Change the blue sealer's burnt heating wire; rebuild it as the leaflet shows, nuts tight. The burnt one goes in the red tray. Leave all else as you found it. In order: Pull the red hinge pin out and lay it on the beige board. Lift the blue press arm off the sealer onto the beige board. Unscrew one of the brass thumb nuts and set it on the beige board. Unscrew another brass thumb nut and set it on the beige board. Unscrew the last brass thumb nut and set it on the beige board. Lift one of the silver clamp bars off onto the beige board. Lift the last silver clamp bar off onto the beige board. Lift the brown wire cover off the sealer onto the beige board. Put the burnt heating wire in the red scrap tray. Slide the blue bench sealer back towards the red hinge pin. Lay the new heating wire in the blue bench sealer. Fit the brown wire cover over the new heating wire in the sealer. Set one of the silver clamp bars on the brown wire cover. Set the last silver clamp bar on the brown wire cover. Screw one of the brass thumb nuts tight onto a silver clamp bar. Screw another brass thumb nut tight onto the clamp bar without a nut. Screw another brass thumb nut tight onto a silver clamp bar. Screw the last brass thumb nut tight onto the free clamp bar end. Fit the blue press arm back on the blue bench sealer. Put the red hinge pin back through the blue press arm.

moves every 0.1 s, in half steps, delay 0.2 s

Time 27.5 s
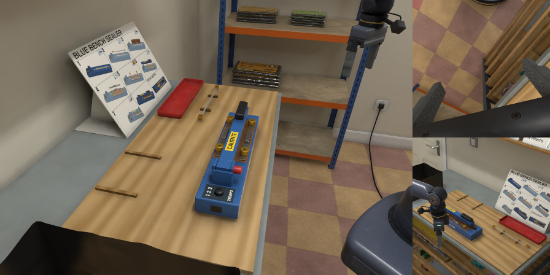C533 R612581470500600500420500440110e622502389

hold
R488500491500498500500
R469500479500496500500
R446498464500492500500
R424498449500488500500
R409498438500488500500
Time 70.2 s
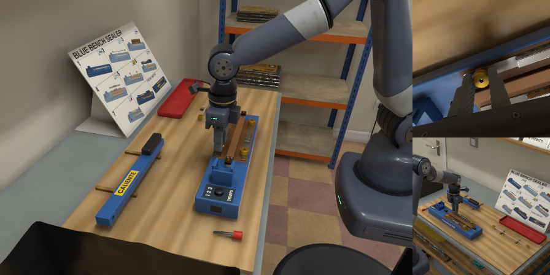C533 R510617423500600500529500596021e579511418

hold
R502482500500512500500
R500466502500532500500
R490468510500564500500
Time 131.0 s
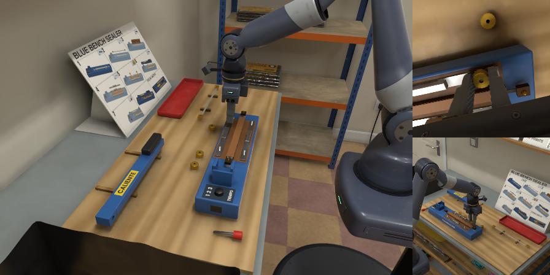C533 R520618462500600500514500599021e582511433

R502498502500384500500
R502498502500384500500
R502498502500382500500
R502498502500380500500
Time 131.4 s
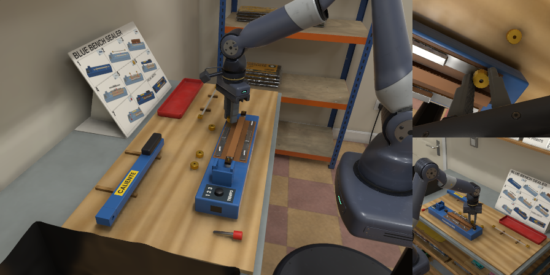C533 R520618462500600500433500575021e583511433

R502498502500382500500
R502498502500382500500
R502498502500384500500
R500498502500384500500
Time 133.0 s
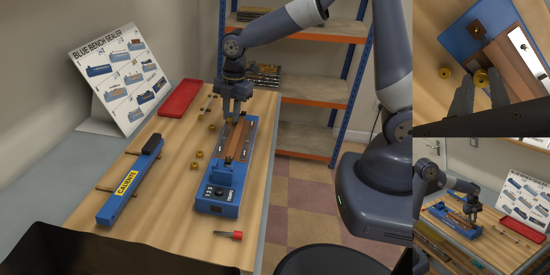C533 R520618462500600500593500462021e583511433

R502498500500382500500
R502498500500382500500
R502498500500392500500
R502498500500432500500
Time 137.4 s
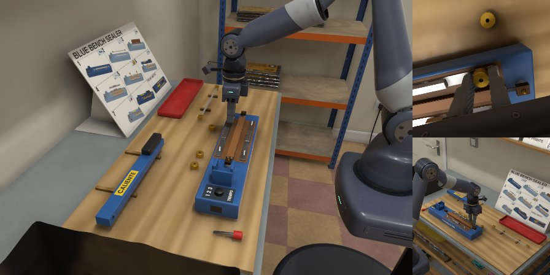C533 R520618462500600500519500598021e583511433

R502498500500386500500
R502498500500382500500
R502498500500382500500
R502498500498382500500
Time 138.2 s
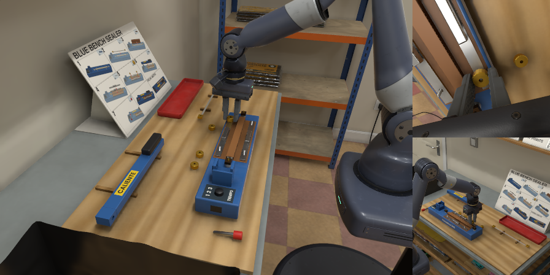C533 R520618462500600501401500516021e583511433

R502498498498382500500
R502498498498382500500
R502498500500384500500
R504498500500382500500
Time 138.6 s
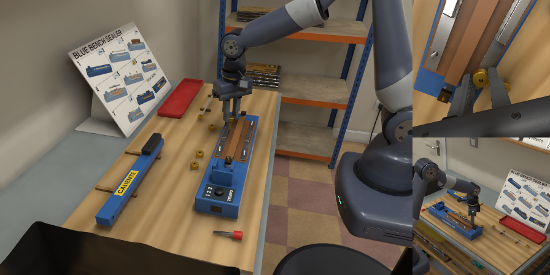C533 R520618462500600500426500433021e583511433

R504498500500384500500
R504498500500384500500
R504498500500382500500
R504498500500382500500
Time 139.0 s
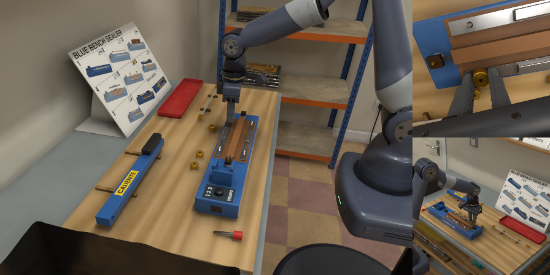C533 R520618462500600500505500400021e583511433

R504498500500382500500
R504498500500380500500
R502498500500382500500
R502498500500384500500
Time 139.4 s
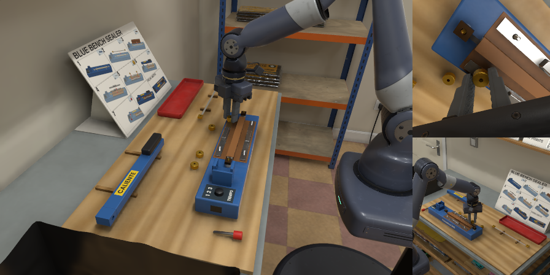C533 R520618462500600500582500442021e583511433

R502498502500382500500
R502498502500380500500
R502498502500382500500
R502498502500392500500
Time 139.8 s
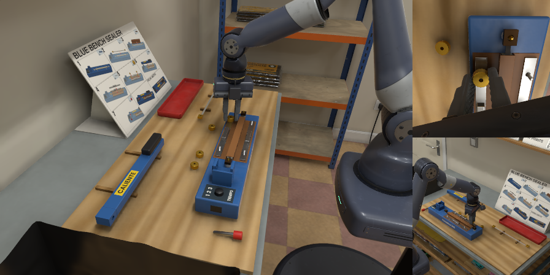C533 R520618462500600500596500528021e583511433

R502498500500430500500
hold
hold
hold
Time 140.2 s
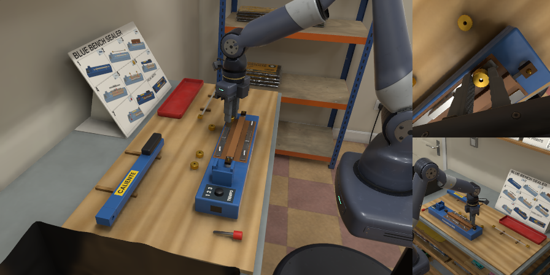C533 R520618462500600500560500580021e583511433

R502498500500500500510
hold
hold
hold
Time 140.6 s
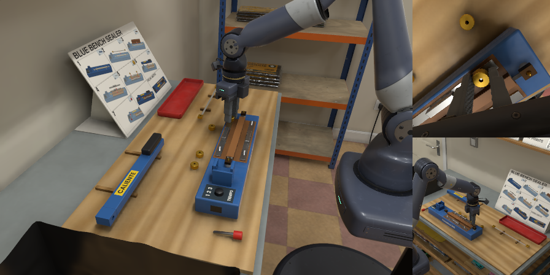C533 R520617462500600500560500580032e583511433

R500498500500526500500
R500492500500574500500
R502492500500606500500
R502494502500618500500
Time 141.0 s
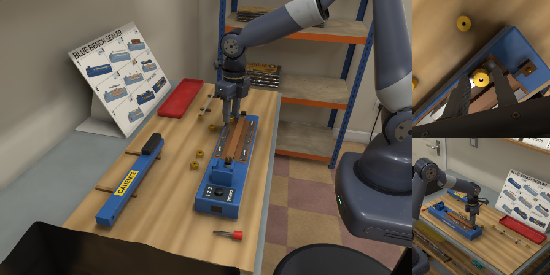C533 R520617462500600500585500553031e583510433

R502498502500620500500
R502500500500618500500
R502500500500618498500
R500498500500616500500
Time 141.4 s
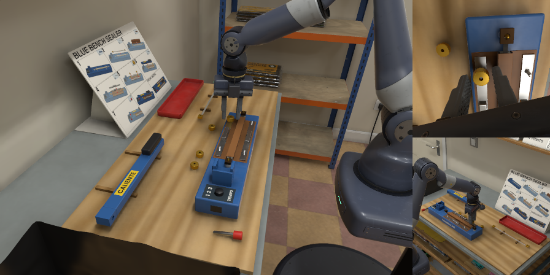C533 R520616462500600500597500477031e584510433

R500498500500618500500
R502498500500618500500
R502500500500616500500
R502500500500616500500
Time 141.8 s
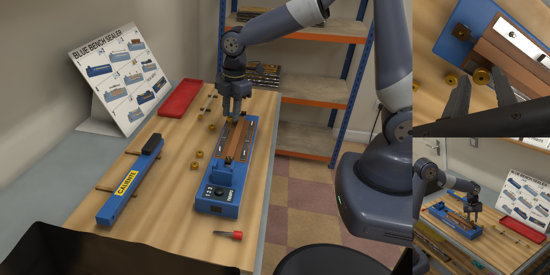C533 R520616462500600500543500410031e583510433

R502498500500618500500
R502498500500620500500
R502500500500618500500
R502500500500618500500
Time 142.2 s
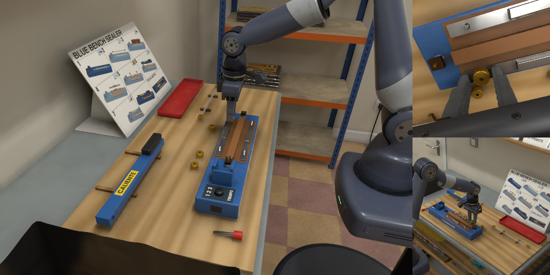C533 R520616462500600500456500410031e584510433

R500498500500616500500
R500498500500618500500
R502500500500618500500
R502500500500618500500
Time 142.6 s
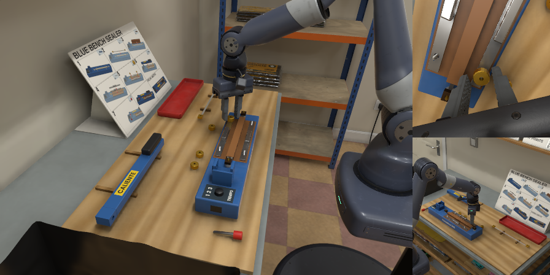C533 R520616462500600500402500478031e583510433

R502498500500620500500
R502498502500618500500
R502498502500618500500
R500500500502618500500
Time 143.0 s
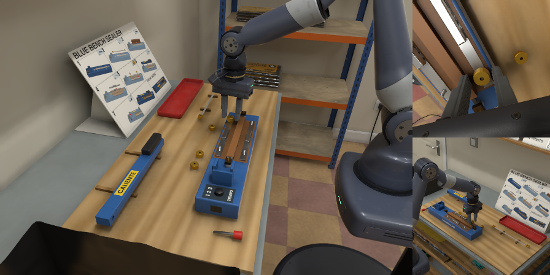C533 R520616462500600500422500563031e583510433

R500502500502618500500
R502506500500618500500
R502506500500590500480
R502504500500544500500
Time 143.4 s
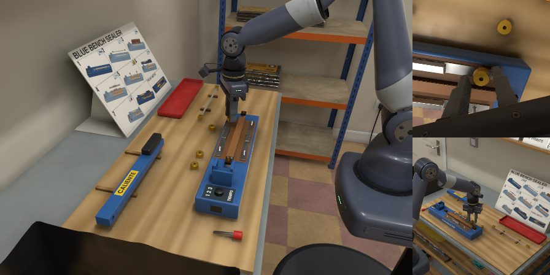C533 R520617462500600500500500600031e583511433

hold
hold
hold
hold
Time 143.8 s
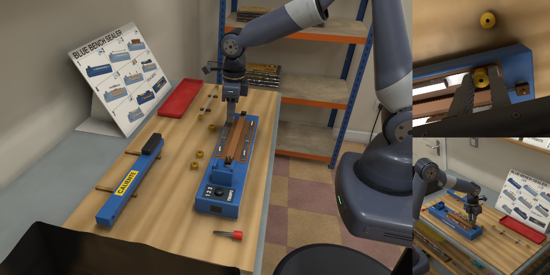C533 R520618462500600500519500598021e583511433

R502498500500474500500
R502498500500426500500
R502498500500392500500
R502498500500384500500
R502498500500384500500
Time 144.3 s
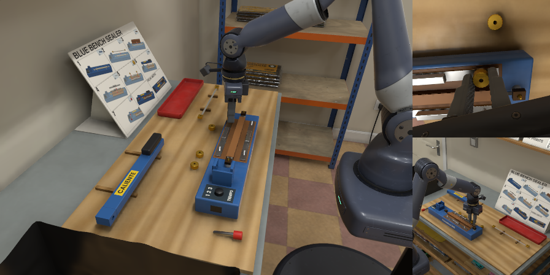C533 R520618462501600500482500598021e583511433

R502498500500382500500
R502498500498380500500
R502498500498384500500
R502498500498382500500
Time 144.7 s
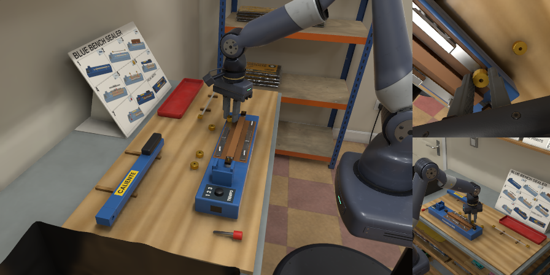C533 R520617462500600501412500548021e583511433

R502498500500380500500
R502498500500382500500
R502498500498384500500
R502498500498384500500
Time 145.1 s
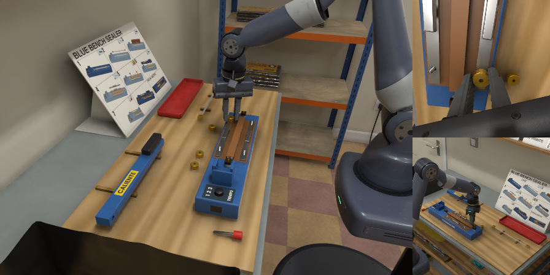C533 R520617462500600501408500461021e583511433

R502498500500380500500
R502498500500382500500
R502498500498384500500
R502498500498384500500
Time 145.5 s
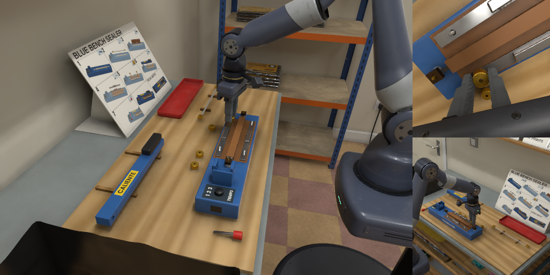C533 R520617462500600500473500404021e583511433

R502498500498382500500
R502498500498382500500
R502498500498382500500
R502498500500382500500
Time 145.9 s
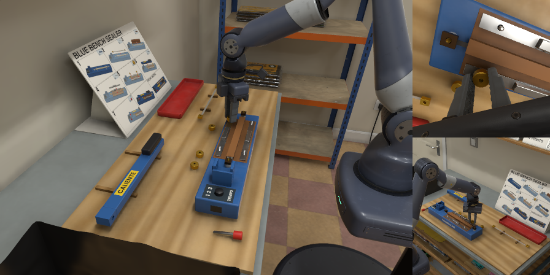C533 R520617462500600500558500419021e583511433

R502498500500382500500
R502498500500384500500
R502498500500384500500
R502498500500380500500
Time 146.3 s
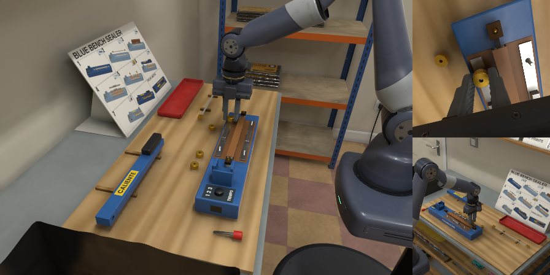C533 R520617462500600500600500494021e583511433

R502500500500380500500
R502500500500408500500
R502500500500458500500
hold
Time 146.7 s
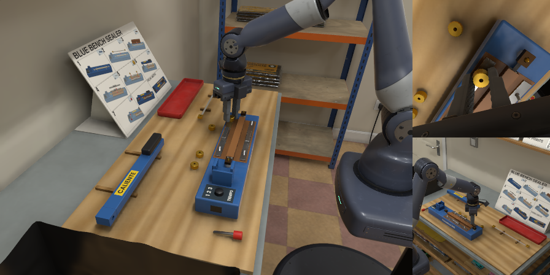C533 R520617462500600500568500573021e583511433

R502500500500498500500
hold
hold
R502500500500500500510
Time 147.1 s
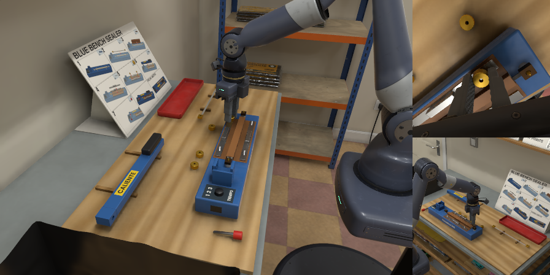C533 R520617462500600500560500580021e583511433

hold
hold
hold
R500496500500528500500
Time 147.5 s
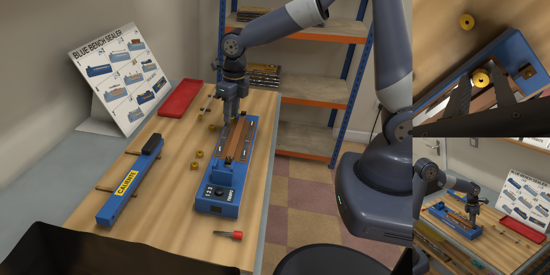C533 R520617462500600500560500580031e583511433

R500490500500576500500
R502490500500606500500
R502494500500616500500
R502498500500618500500
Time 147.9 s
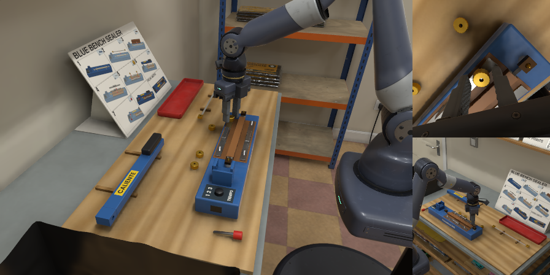C533 R520616462500600500585500552031e583510433

R502498502500618500500
R502500502500618500500
R500500500500618500500
R500500500500618500500
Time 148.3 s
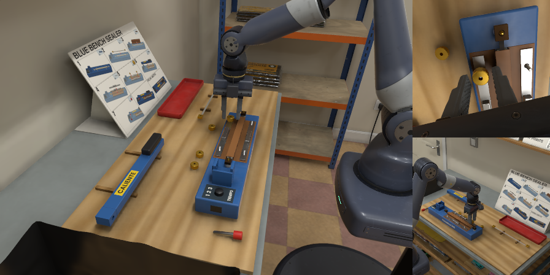C533 R520616462500600500590500456031e584510433

R502498500500616500500
R502502500500616500500
R502506500500616500500
R502506500500592500480
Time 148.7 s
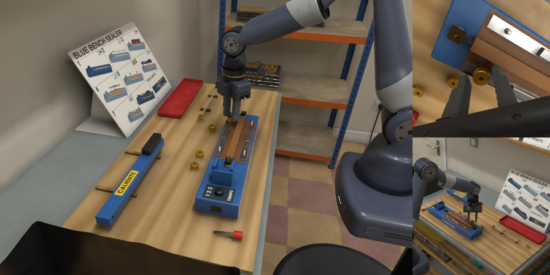C533 R520616462500600500533500406031e583510433

R502502500500544500500
hold
hold
R502500500500472500500
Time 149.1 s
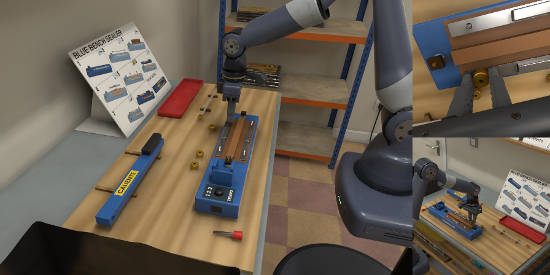C533 R520617462500600500480500402021e583510433

R502500500500426500500
R502500500500394500500
R502500500500382500500
R502500500500380500500
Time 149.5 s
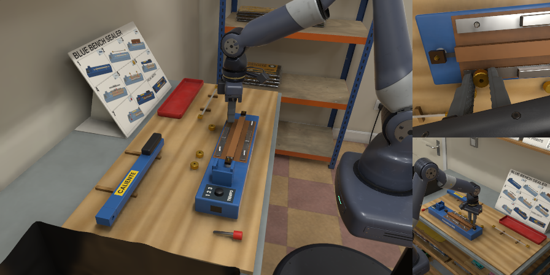C533 R520617462500600500517500401021e583510433

R502500500500382500500
R502500500500384500500
R502500500500382500500
R502500500500382500500
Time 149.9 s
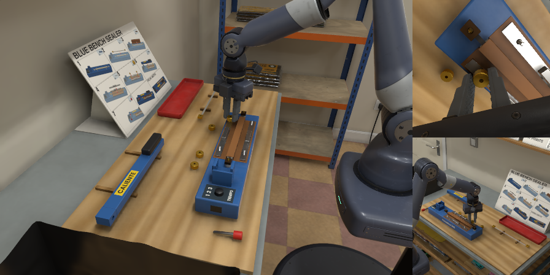C533 R520617462500600500588500452021e583511433

R502500500500382500500
R502500500500382500500
R502500500500384500500
R502498500500410500500
